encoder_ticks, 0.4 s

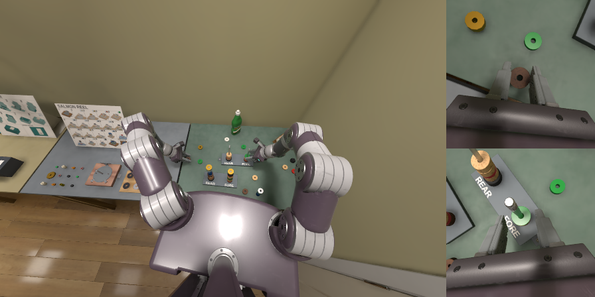R joints 0 48 52 65 87 33 26, 480 -69 88, 20 54 -82, 94 -33 1, 47. L joints 40 71 23 76 59 39 16, 410 322 42, 21 -53 -82, -93 -35 -1, 32. Torso joints 874. Base. Camera 11 16 915, 51 9 -86, 18 -98 0
2052,2591,2640,2786,3038,2422,2348,47,2499,2852,2304,2912,2716,2494,2225,32,874,0,0,2048

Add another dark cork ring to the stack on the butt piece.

2113,2554,2589,2869,2773,2497,2325,50,2369,2670,2377,3055,2868,2455,2190,27,874,0,0,2048
